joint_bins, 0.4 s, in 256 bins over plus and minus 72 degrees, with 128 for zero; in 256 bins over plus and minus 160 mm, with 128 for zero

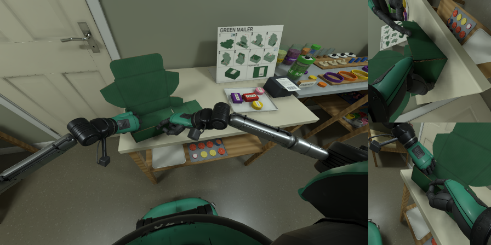R joints 35 52 -50 127 53 -48 25, 398 -27 51, -7 34 -94, 76 63 17, 0, tips 33 78 95, 29 109 122, 5 40 64, -10 38 59, -22 37 55. L joints 34 57 -49 120 40 -43 -36, 500 142 20, 63 17 -76, -18 98 7, 6, tips 12 -36 124, 20 -58 125, 5 -57 124, -13 -56 122, -27 -61 109. Torso joints 235. Base. Head -11 45. Camera 136 -16 478, 59 -14 -79, -19 -98 3

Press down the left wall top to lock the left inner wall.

128 128 128 128 128 128 128 0 128 128 128 128 128 128 128 128 128 128 128 128 128 128 128 127 127 127 127 127 129 128 0 129 127 127 128 127 128 128 128 128 129 130 127 128 128 128 128 128 128 128 128 128
